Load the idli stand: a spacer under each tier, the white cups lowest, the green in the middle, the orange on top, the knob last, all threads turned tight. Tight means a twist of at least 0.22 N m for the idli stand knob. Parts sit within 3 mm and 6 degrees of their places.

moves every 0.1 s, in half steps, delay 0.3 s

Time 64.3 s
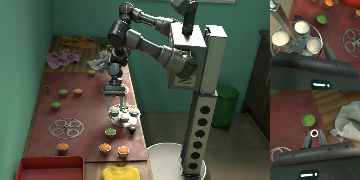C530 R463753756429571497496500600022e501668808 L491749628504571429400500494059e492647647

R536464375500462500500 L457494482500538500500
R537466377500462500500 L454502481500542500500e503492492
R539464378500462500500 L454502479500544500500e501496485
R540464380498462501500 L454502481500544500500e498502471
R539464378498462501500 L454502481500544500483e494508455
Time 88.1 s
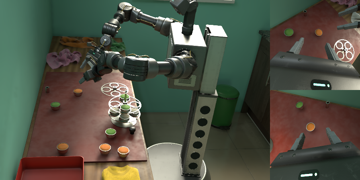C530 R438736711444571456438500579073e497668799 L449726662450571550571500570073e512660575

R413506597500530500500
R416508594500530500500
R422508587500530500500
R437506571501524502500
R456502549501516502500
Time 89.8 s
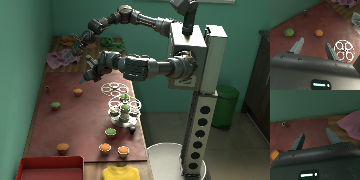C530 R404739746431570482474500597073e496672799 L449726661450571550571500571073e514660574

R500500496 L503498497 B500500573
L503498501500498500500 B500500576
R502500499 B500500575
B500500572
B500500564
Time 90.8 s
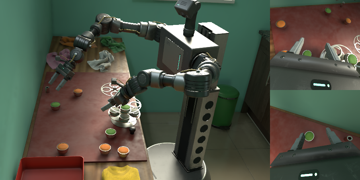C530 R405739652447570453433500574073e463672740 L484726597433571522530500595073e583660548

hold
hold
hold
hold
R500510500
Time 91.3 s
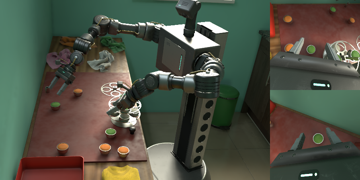C530 R407739647449570451431500572073e462672738 L487726593432571520528500596073e586660548

R499526503
R501552502
R500572500
R499586498
R500584500
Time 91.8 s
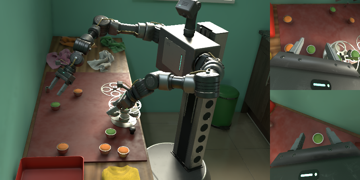C530 R407740647449570451431500572073e462673737 L487726593432571520528500596073e586660548

R500566500
R503542501500500500500
R500520500
hold
R500500500
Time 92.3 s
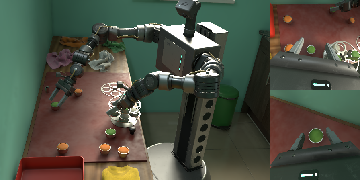C530 R407760647449571451431500572073e461686735 L487726593432571520528500596073e586660548

R501498502500500500470
hold
hold
hold
hold
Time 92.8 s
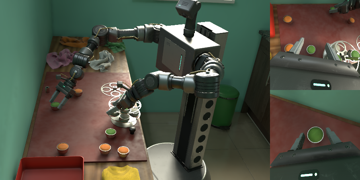C530 R407761647449571451431500572064e461687735 L487726593432571520528500596073e586660548

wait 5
R500498500
R502488499500496500500
R506472498500492500500
R517446494500484500500
R536428488500476500500
R566426482500470500500e499440526
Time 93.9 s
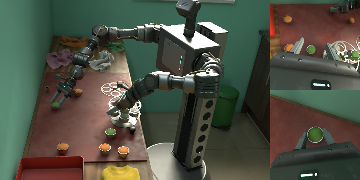C530 R407760647449571450430500571052e461685736 L487726593432571520528500596073e586660548

R593438475500468500500e500448523
R610450469500468500500e502458516
R616458467499468498500e503464507
R616462469501468497500e504466500
R618462468502468499500
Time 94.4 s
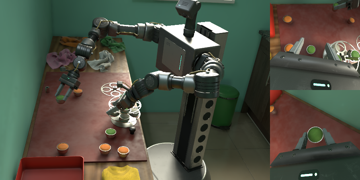C530 R418746643459570442418499557052e461676741 L487726593432571520528500596073e586660548

R618460468500468500500
R618462468500468500500
R619462470499468498500
R619464470499468498500
R618466473500470500500
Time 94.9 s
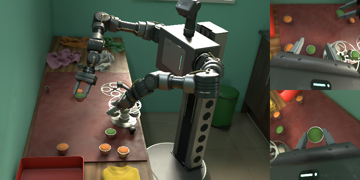C530 R449735635477571433405499531052e462666741 L487726593432571520528500596073e586660548

R619470476500470500500e513470467
R615480482500470500500e512474470
R605488490500472500500
R580498497500480500500
R552502502499488498500
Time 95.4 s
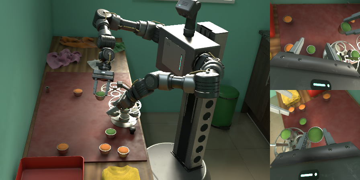C530 R477727628495571429400500507052e465660734 L487726593432571520528500596073e586660548

R524502502499494498500
hold
hold
hold
hold
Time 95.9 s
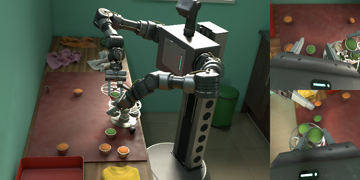C530 R492727627504571429400500494052e465659732 L487726593432571520528500596073e586660548

R501512502 L500512500
R501524502 L500526500
R501534502 L500554500
R498534501 L499576498
R498532501 L501600497
R500528500 L501608497e481562496
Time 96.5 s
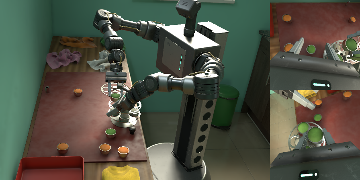C530 R492731628504571429400500494052e465662731 L487731593432571520528500596073e585663548

R500522500 L502606499e482562498
R501518502 L500594500
R501510502 L500568500
R500504500 L502544499
L502520499
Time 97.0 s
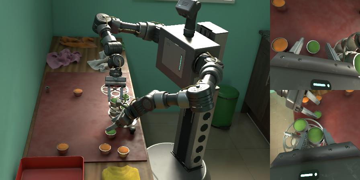C530 R492737628504571429400500494052e464668731 L487755593432571520528500596073e581678547

hold
hold
L500498500500500500470
hold
hold
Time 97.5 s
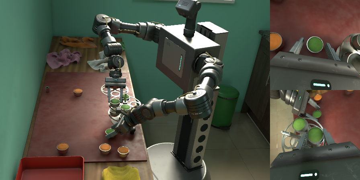C530 R492738628504571429400500494052e464668731 L487761593432571520528500596073e580682547

hold
hold
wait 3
R500500500500500500510 L499486503500502500500
R501500502500500500508 L499468503500506500500
L501438504500512500500
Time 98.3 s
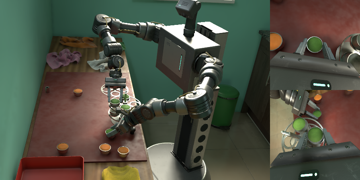C530 R492738628504571429400500494052e464668731 L487761593432571520528500596051e580682547

R501496502 L507414506500520500500
R500486500 L519392512500526500500e537434495
R496474501 L537390518500530500500e545432496
R483464511500504500500 L564402527500532500500e560440494
R464464522500508500500 L587422533500534500500
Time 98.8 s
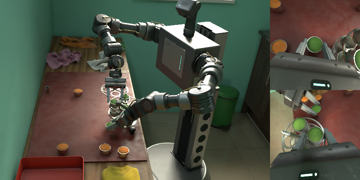C530 R492738628504571429400500494060e464668731 L488749594434570526537500593051e583676546

R437482537500514500500 L607446539499532498500
R416502549500520500500e491498561 L612460543500530500500
R400520557500524500500 L607474551500528500500
R393524562500526500484 L594480563502528499500
R393526562500524500500 L562488586501528497500
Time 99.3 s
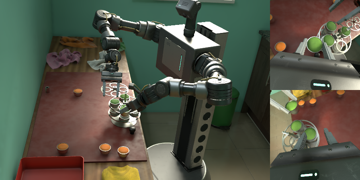C530 R481732634499571429400500502060e463664740 L509728601444571543561501579051e602664544

R393524562500524500500 L529496605499528498500e446476510
R391524563500524500500 L495506611499528498500e404472517
R393524562500526500500 L476510601500524500500e393478523
R393526562501526502500 L473510575502518499500e412490521
R397522560501526502500 L478504545503512501500e442494517
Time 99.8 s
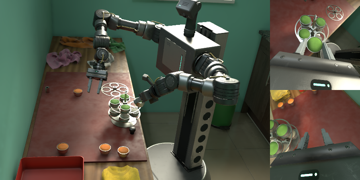C530 R456737648484571431403500522044e461669756 L522726622455571554578501563051e599661545

R397522560501524502500 L488502519e473500508
R397522560500524500500 Le491502504
R396524563500526500500
R396524563500526500500
R394524564500526500500e502512516
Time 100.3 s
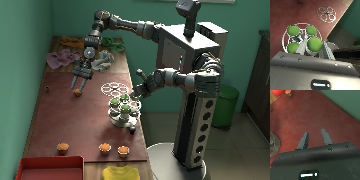C530 R430743664470571436409500542044e461674766 L517727633461571559583500555051e586659548

R395522561500524500500
R397522560501524502500
R397524562501526502500
R403522560500524500500
R415518551500520500500
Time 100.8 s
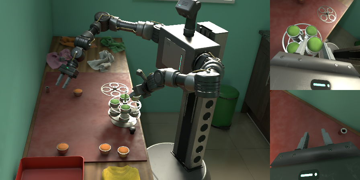C530 R405749679458571443420500560044e462678770 L517727633461571559583500555051e586659548

R438512539500516500500
R460508524501510502500
R481502512
hold
hold
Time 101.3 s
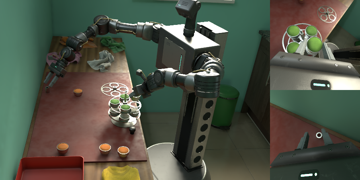C530 R386753690450571450430500571044e461682768 L517727633461571559583500555051e586659548

hold
hold
L502500499
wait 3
R502508499 L502510499
R502520499 L501524497
R502538499 L501534497
R500546500500502500500 L499536498
R500544500 L500532500
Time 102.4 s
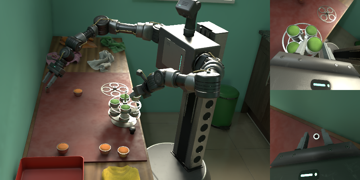C530 R386754690449571451430500572044e461683767 L518728632461571559583500555051e586661548

R499532503500502500470 L500526500
R501518502 L502522499498500501500
L502518499
L503512501
hold
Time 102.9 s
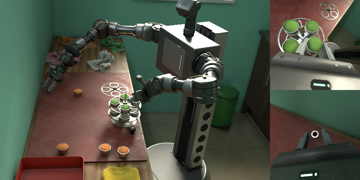C530 R386763690449571451431500572044e461688766 L518736632461571559583500555051e585666547

hold
hold
hold
hold
hold
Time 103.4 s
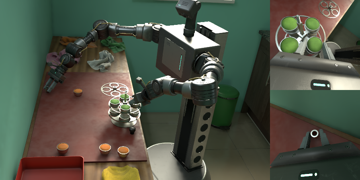C530 R386764691449571452431500572022e461689766 L518738632461571559583500555051e584667547

R502486499 L500500500500500500510
R505468496500498500500 L500500500500500500508
R516442492
R534426483500496500500e502450516 L502498499
R561428468500496500500e504444518 L502488499
R586440457500494500500 L504474494
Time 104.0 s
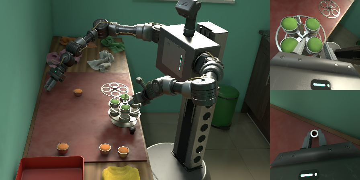C530 R387759690449571451430500572022e461686767 L518738632461571559583500555061e584667547

R604454446 L516458479
R607460444499496498500 L528450462500496500500
R608462442499496498500 L545462443500486500500e596484483
R609464444500494500500 L553484431500478500500
R609462444500494500500 L541506427500470500500
